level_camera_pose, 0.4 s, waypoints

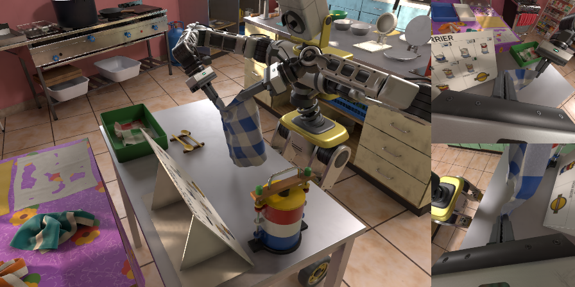R -13 513 1033, 54 77 -34, -53 0 -85, 2. L 73 409 870, -85 51 12, 14 0 99, 2. Base. Camera 757, -2 56 83, 100 4 0
R497628508554577466447500415002 L518602468415551512514500599002 B500500500

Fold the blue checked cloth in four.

R496619513533592480451499413001 L520607466421560508509500600000
